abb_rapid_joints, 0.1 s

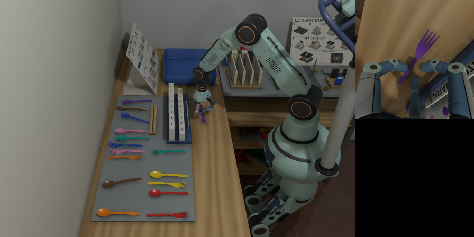R joints 32 37 107 3 33 -39, 385 -264 875, -5 -1 -100, 100 7 -5, 30, tips 0 -24 132, 19 11 133, -19 11 132. Torso joints 303. Base. Camera 530 1086 1973, -1 -76 -65, -100 0 2
MoveAbsJ [32.5,37.2,106.9,2.6,33.1,-38.6], vmax, fine, tool0;
g_MoveTo 29.5;
Set_thumb [0.0,-23.7,132.3];
Set_index [19.2,11.1,132.7];
Set_middle [-19.4,11.4,132.4];
Set_torso [302.9];
Set_base [0.0,0.0,0.0];

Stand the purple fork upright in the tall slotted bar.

MoveAbsJ [32.5,37.6,106.9,2.6,32.7,-38.7], vmax, fine, tool0;
g_MoveTo 28.2;
Set_thumb [0.0,-22.3,132.4];
Set_index [18.7,11.5,132.6];
Set_middle [-19.4,10.4,132.4];
Set_base [0.1,0.2,0.0];
